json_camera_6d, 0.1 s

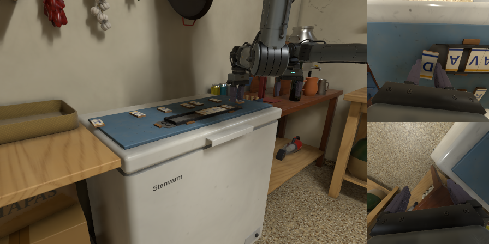R 527 -143 1092, 0 95 31, -100 -1 2, 94. L 257 -111 1042, -1 95 32, -87 15 -47, 34. Base. Camera 271, 0 -95 -31
{"right": {"position": [0.527, -0.143, 1.092], "rotation": [-0.018, 0.314, -0.949, -1.000, -0.007, 0.017], "gripper": 0.094}, "left": {"position": [0.257, -0.111, 1.042], "rotation": [0.493, 0.281, -0.823, -0.870, 0.152, -0.469], "gripper": 0.034}, "base": [0.000, 0.000, 0.000]}

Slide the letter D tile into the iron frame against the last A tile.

{"right": {"position": [0.527, -0.144, 1.092], "rotation": [-0.018, 0.315, -0.949, -1.000, -0.007, 0.017], "gripper": 0.094}, "left": {"position": [0.260, -0.100, 1.038], "rotation": [0.622, 0.250, -0.742, -0.783, 0.195, -0.590], "gripper": 0.030}, "base": [0.000, 0.000, 0.000]}
